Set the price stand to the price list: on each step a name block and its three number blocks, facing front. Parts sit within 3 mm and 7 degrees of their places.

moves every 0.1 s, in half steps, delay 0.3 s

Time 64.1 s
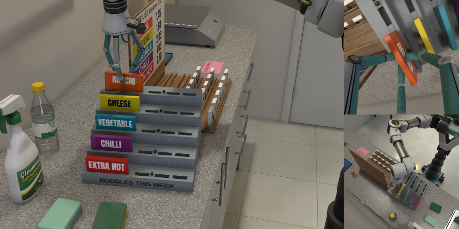C529 R467631535504599513408509461016t500485699i512507699m487507700e547564565

hold
hold
hold
Rt500488500i511506500m489506500
Rt500490499i510506499m490506499
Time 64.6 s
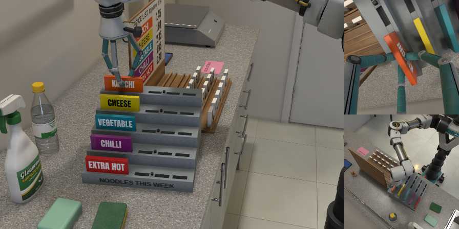C529 R467634535508599512409513461016t500485699i512507699m487507700e545566563

Rt500490499i510506499m490506499
Rt500495500i507504500m495503500
R501498498t500498501i503501501m499501500
Rt500500501i500500501m501499500
Rm502499500
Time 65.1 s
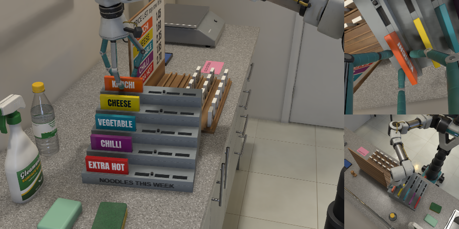C529 R467634535508599512409512461042t500473698i523514698m475514699e545566563

Rt500501500i499499500
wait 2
R502476496
R504456497500496500500
R512438499498488499500
R521438503497476501500
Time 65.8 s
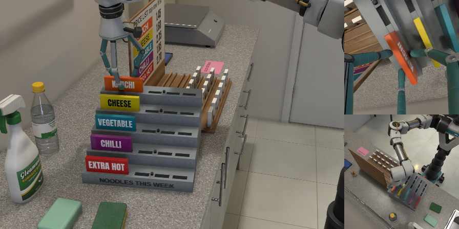C529 R467632535508599512409512461041t500473699i523513699m477513699e545566563

R531448508496466500500e530480530
R539464512495460502500e535484539
R548480516493456501500
R554492517493456501500
R559502519494456499500
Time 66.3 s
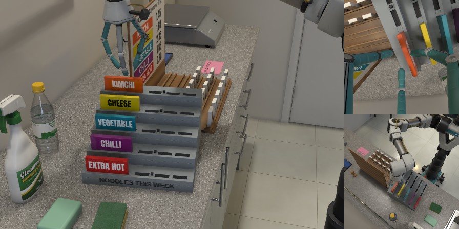C529 R471622537506599511417511445041t500473699i523513699m477513699e550561567

R565510522494456499500
R568518524493456501500
R573526524493456501500
R577534525493454501500
R577540525494454499500
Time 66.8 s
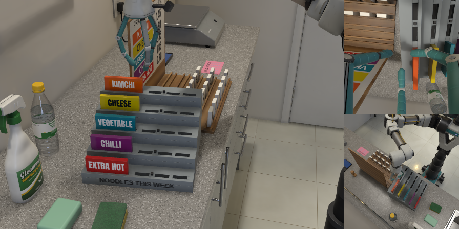C529 R483623541501600507440507420041t500473699i523513699m477513699e562563580

R577546525494454499500e580530556
R575548524493454501500e582534552
R573552524493454501500e582536548
R568556524493454501500e576540540
R561556520495454502500e570536533
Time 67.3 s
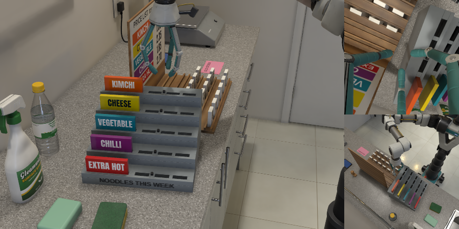C529 R499632547498600502471502404041t500473699i523513699m477513699e578570593

R556556518496456500500
R550554515495456502500
R544556514493458501500
R538562514493462501500
R531568510496470500500
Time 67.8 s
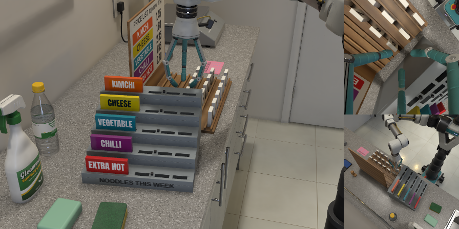C529 R512645552497600497505497400041t500473699i523513699m477513699e593578600

R520562505498480499500
R511548501
R505526498
hold
R502500496
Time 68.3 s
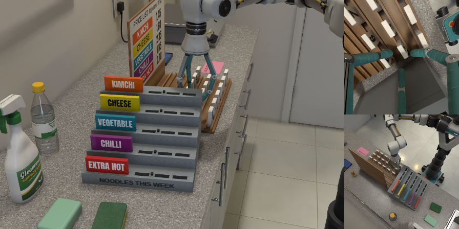C529 R518658554498600493526494404041t500473699i523513699m477513699e599584602

R502498496
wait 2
R502518496
R502536496
R502544496
R501538498
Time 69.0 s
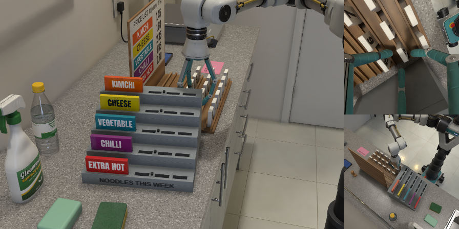C529 R518660554498600493526494404041t500473699i523513699m477513699e600584602

R502524496
hold
hold
hold
Rt500511500i490494500m510494500
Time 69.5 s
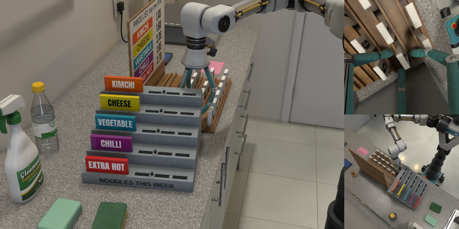C529 R518668554499600493526494404041t500473699i523513699m477513699e599587602

Ri489494500
Ri491495500
Ri496498500m502499500
Rt500501500i497498500
Ri496498500
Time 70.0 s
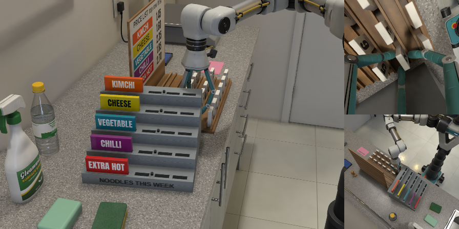C529 R518668554498600493526494404019t500484699i513508699m486508699e599587602

Rt500502500i495497499m501500500
Rt500503500i494497498m502500500
Ri494496498m503500500
Rt500503500i493496497m504500500
Ri493495497m505500500
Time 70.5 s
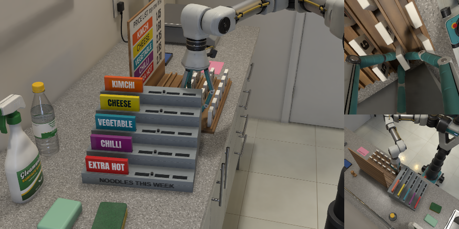C529 R518668554498600493526494404018t500484700i512507700m486508700e599587602

Rt500503499m505501499
hold
hold
R501476498500502500500e507484503
R501450498
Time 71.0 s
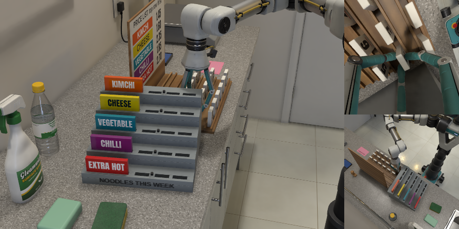C529 R518668554498600493526494404017t500485700i512507700m487508700e599587602

R501416498500506500500
R503392495500512500500
R500374491500520500500
R498368486500526500500
R492372479500534500500
